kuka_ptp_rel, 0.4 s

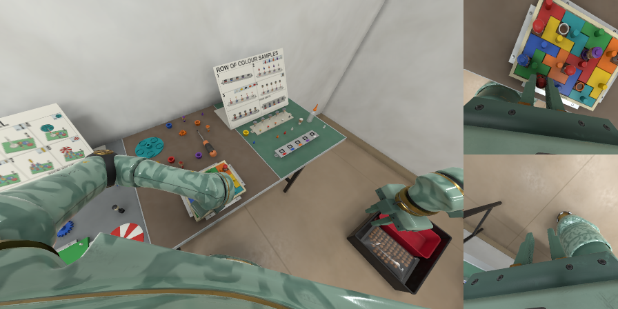R joints 94 81 -118 118 -126 75 -80, 347 -400 79, 0 0 -100, -99 -16 0, 26. L joints 55 29 -90 126 95 -140 23, 300 127 52, 15 23 -96, 82 -57 -1, 18. Torso joints 356. Base. Camera 132 14 584, 59 11 -80, 19 -98 0

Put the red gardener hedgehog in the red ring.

L: PTP_REL {A1 -1.54, A2 -0.04, A3 0.26, A4 -1.14, A5 -2.54, A6 1.12, A7 -1.89}
L: GRIP(0.1)
